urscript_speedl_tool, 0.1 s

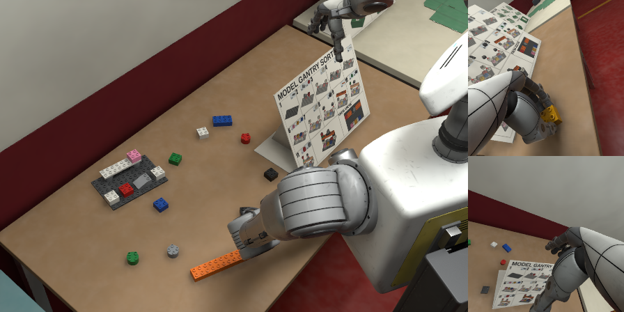R 279 805 1130, 0 100 0, -37 0 93, 104, tips 9 -10 133, 25 112 135, 7 113 135, -11 113 131. L 405 1282 1078, 0 100 0, -20 0 -98, 25, tips 15 -28 134, 26 -69 135, 6 -69 135, -11 -43 66. Base. Camera 1306, 5 74 67, 100 -7 0

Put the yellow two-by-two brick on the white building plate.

speedl(in_tool([0.000, 0.000, 0.000, 0.00, 0.00, 0.00]), a=5) # right
rq_move(0) # right
set_thumb([0.000, 0.000, 0.000]) # right
set_index([0.000, 0.000, 0.000]) # right
set_middle([0.000, 0.000, 0.000]) # right
set_ring([0.000, 0.000, 0.000]) # right
speedl(in_tool([-0.013, -0.001, -0.134, 0.00, 0.00, 0.00]), a=5) # left
rq_move(229) # left
set_thumb([0.009, 0.003, -0.008]) # left
set_index([0.000, 0.000, 0.000]) # left
set_middle([0.000, 0.000, 0.000]) # left
set_ring([0.000, -0.010, -0.010]) # left
set_base([0.000, 0.000, 0.00])
